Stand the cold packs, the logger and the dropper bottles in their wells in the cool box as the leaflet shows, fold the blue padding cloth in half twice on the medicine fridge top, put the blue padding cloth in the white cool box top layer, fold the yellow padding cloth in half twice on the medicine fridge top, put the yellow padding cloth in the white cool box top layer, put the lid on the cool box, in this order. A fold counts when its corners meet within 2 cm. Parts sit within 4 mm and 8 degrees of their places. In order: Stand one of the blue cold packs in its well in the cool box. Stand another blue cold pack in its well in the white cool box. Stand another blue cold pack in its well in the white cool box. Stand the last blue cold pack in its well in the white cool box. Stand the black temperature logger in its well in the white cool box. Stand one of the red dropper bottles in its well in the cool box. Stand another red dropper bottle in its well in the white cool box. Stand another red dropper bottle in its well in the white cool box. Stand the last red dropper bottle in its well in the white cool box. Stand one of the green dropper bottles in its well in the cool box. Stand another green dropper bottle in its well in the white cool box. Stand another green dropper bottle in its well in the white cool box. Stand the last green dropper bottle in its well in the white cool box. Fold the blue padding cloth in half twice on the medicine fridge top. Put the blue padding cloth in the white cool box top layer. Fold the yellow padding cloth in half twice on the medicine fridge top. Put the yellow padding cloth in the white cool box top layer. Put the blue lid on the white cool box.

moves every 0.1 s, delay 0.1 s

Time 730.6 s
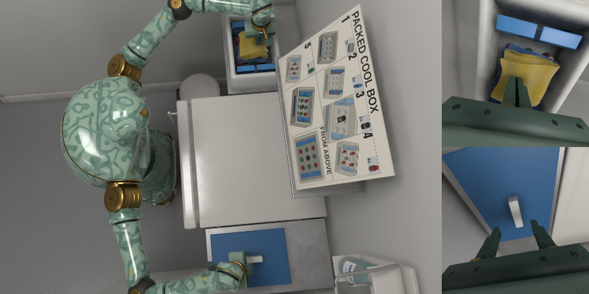C578 R521794204534594503491500600060e435765186 L535787417508600501401508490003e461744427

L501507500
L502506500
L502505501
L501504500
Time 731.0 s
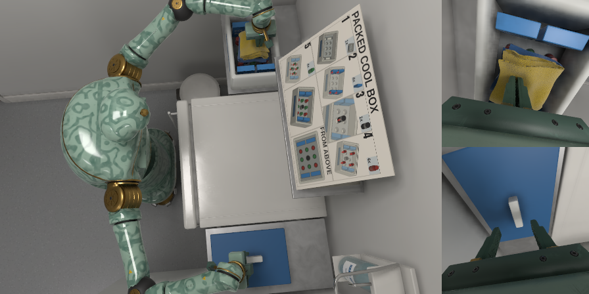C578 R521794204534594503491500600060e435765186 L536790417508600501401508490003e461746427

L500503500
L500502500
hold
hold
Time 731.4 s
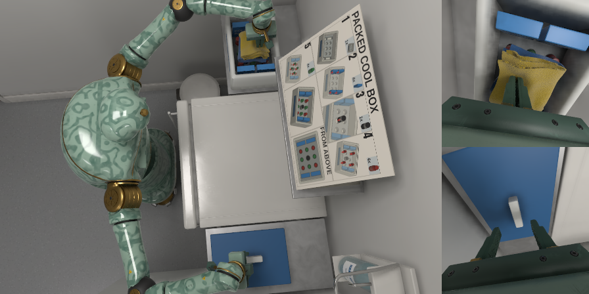C578 R521794204534594503491500600060e435765186 L537791417508600501401508490003e462746427

hold
L499496501500500501500
L499492501499500501500
L499487500
L497483500
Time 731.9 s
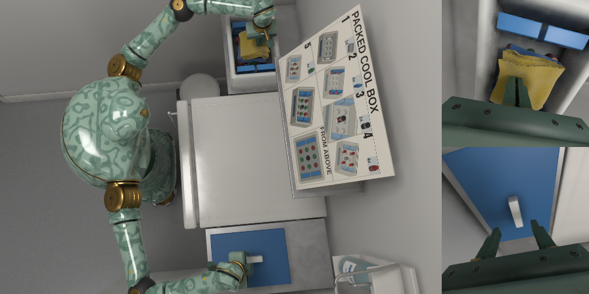C578 R521794204534594503491500600060e435765186 L537789417507600500401507490003e462746426

L495479500
L492478500
L490481499
L489485499
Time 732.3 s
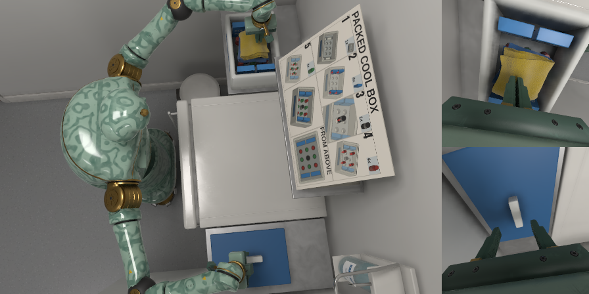C578 R521794204534594503491500600060e435765186 L534781417507600500401507490003e461742425

L492491500
hold
hold
hold
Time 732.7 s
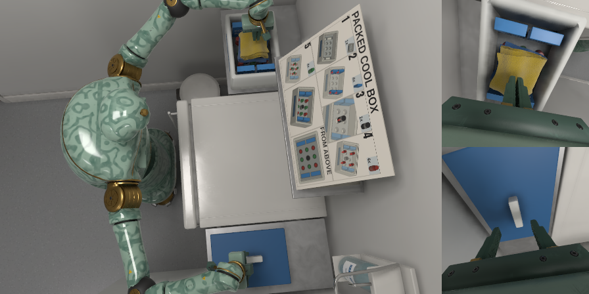C578 R521794204534594503491500600060e435765186 L532778417507600500401507490003e459740426

L497499496501500500500
L495499491502501499500
L492499486503501499500
L490500482504500499500
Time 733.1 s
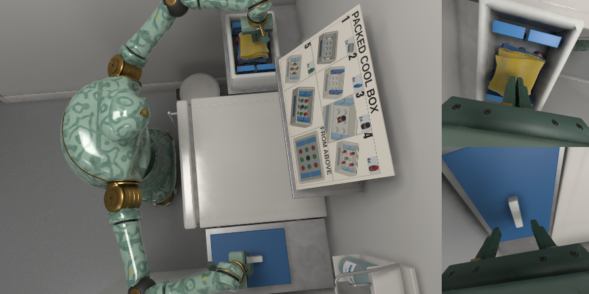C578 R521794204534594503491500600060e435765186 L531778415507600502401507491003e458739427

L490500481504500498500
L491500481503500498500
L491501481503500499500
L491501480503500499500
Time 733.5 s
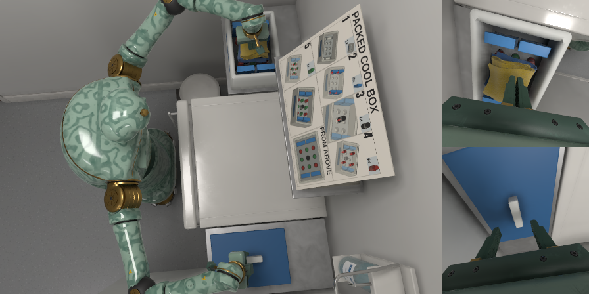C578 R521794204534594503491500600060e435765186 L527778406510599508401510492003e456738428

L492502479503500499500
L492502480503500499500
L493503482503500499500
L494502485503500499500
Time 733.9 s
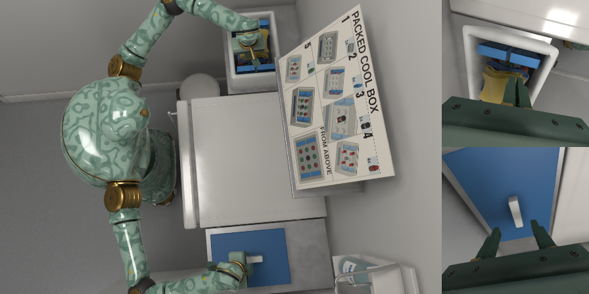C578 R521794204534594503491500600060e435765186 L524779398511599513401512492003e456737426

L496501488502501499500
L497501492
hold
hold
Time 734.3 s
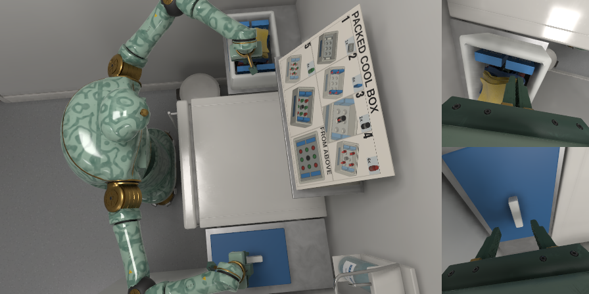C578 R521794204534594503491500600060e435765186 L523780393513598515401514493003e457736425

L499499500
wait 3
L501500506500500500540
L503500513499499500540
L505500519498499500540
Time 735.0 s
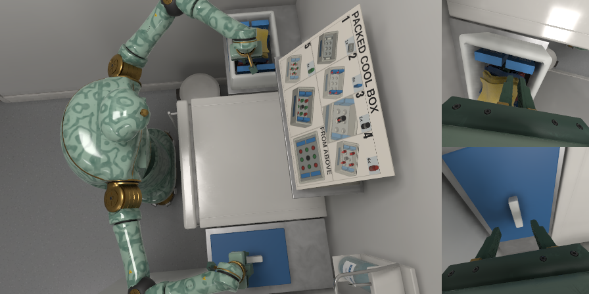C578 R521794204534594503491500600060e435765186 L523780394512598515401513493026e457736425

L506500523497500501517
L506500525497500501500
L506500526497500501500
L506500525497500501500
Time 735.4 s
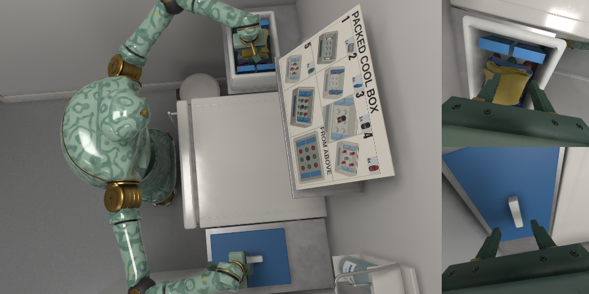C578 R521794204534594503491500600060e435765186 L526780404511599510401512492058e456738428

L506500525497500500500
L506500525497500500500
L506499525497500501500
L507499525498499501500
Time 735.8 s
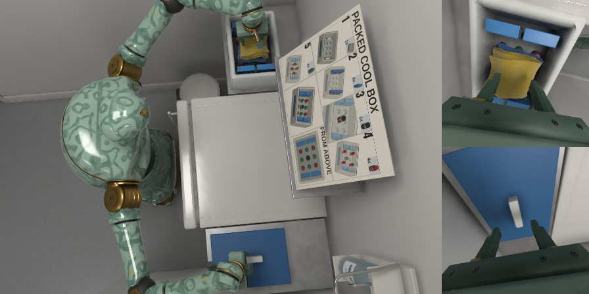C578 R521794204534594503491500600060e435765186 L528781415510599506401511492058e455740431

L507500525498499500500
L507504524497500501500
L506507522497500502500
L505512515499500502500
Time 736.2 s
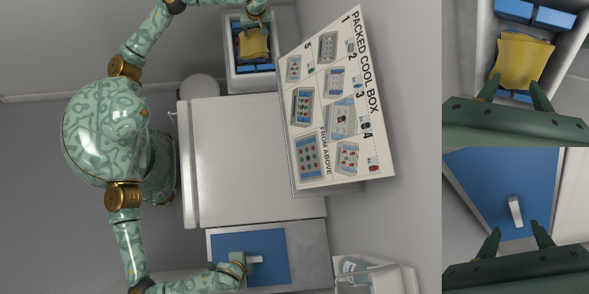C578 R521794204534594503491500600060e435765186 L531782426508600501401508490058e456741431

L503515508500500503500
L502514504500500503500
L501510502
hold
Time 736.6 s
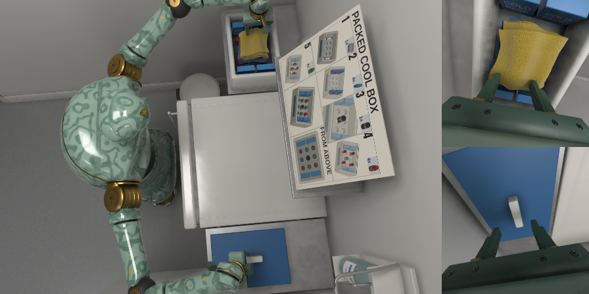C578 R521794204534594503491500600060e435765186 L533788429504600501401504490058e459744429

hold
hold
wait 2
L499500500
L499501500
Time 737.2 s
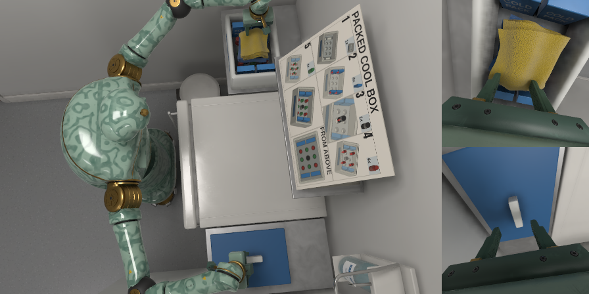C578 R521794204534594503491500600060e435765186 L533788429504600501401504490058e459745429

L500502500
hold
L499501500
L499501500
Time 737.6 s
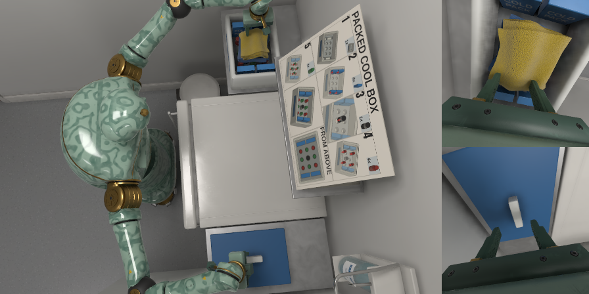C578 R521794204534594503491500600060e435765186 L533789429504600501401504490058e459745430

L499501500
L500501500
L499501500
L499501500
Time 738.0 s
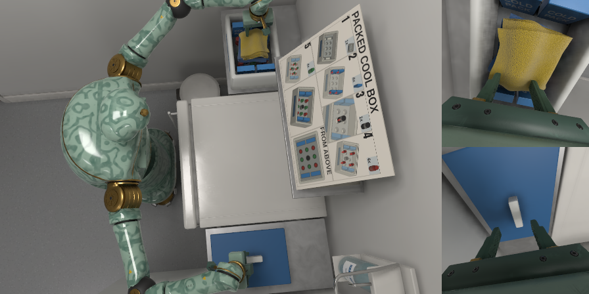C578 R521794204534594503491500600060e435765186 L533790429504600501401504490058e459746430

hold
L500501500
hold
hold
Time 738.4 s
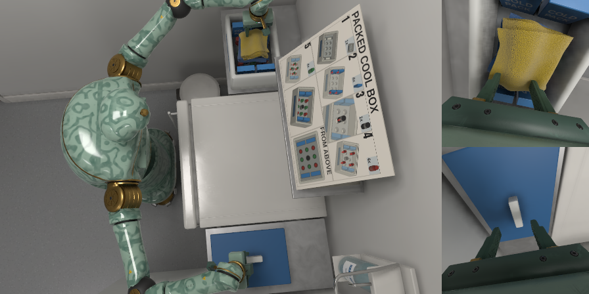C578 R521794204534594503491500600060e435765186 L533790429504600501401504490058e459746430

L499500500
L499500500500500500493
hold
L499501500
hold
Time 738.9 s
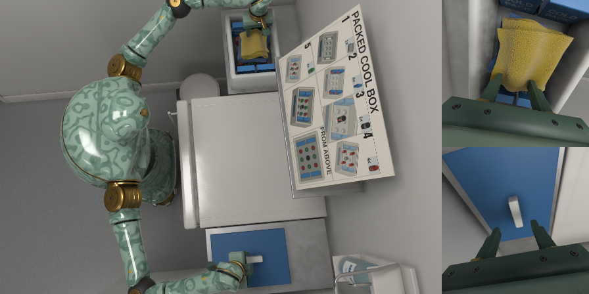C578 R521794204534594503491500600060e435765186 L533791429504600501401504490051e459746430

L500501500500500500496
L500501500
hold
L499501500
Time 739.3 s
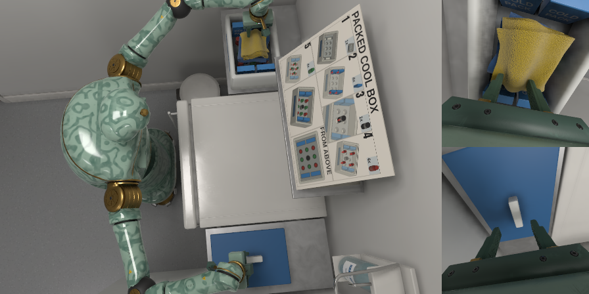C578 R521794204534594503491500600060e435765186 L533791429504600501401504490047e459747430

L499501500500500500494
hold
hold
L500500500
L500501500500500500495
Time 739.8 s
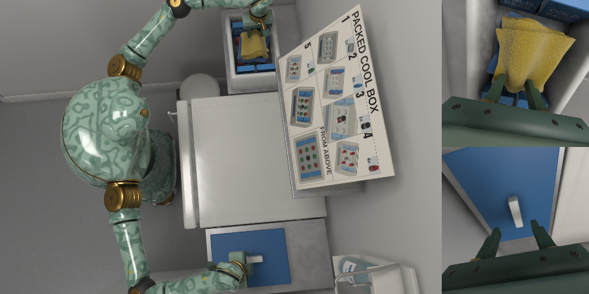C578 R521794204534594503491500600060e435765186 L533792429504600501401504490041e459747430

hold
hold
hold
L499501500500500500495
